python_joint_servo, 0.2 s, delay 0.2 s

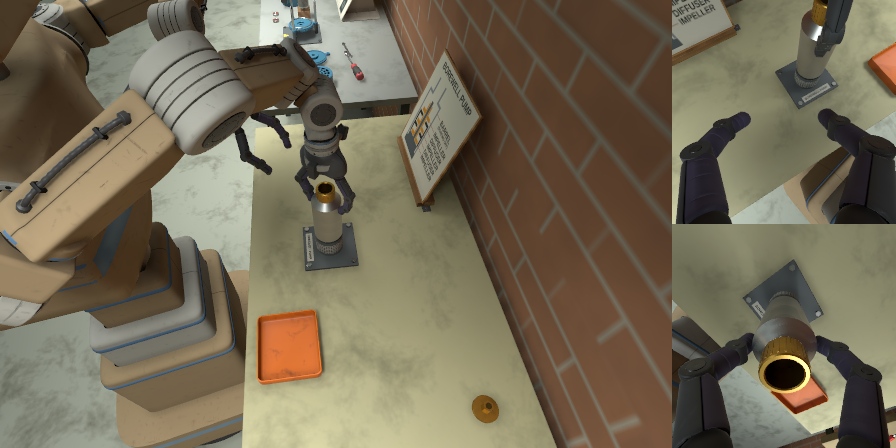R joints 124 -5 -134 77 -50 40 -137, 456 -95 849, -1 0 -100, 66 -75 0, 54, tips 0 -35 146, 0 35 146. L joints 103 22 -91 132 -70 -29 -114, 389 44 879, 48 -43 -76, -66 -75 1, 69, tips 0 43 146, 0 -43 147. Torso joints 380. Base. Camera 330 -599 1443, 17 59 -79, 95 -31 -3
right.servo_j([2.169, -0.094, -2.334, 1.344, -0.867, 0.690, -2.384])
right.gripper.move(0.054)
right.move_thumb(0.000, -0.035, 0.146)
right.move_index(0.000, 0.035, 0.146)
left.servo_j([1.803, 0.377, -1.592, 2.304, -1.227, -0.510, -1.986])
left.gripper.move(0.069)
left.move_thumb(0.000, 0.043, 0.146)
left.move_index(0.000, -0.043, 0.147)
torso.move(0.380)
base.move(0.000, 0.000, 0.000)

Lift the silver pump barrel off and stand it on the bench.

right.servo_j([2.224, -0.117, -2.410, 1.375, -0.753, 0.732, -2.717])
right.gripper.move(0.039)
right.move_thumb(0.000, 0.002, 0.132)
right.move_index(0.000, -0.016, 0.122)
left.servo_j([1.803, 0.376, -1.592, 2.305, -1.227, -0.511, -1.984])
left.gripper.move(0.070)
left.move_thumb(0.000, 0.044, 0.146)
left.move_index(0.000, -0.043, 0.146)
base.move(0.000, 0.000, 0.001)
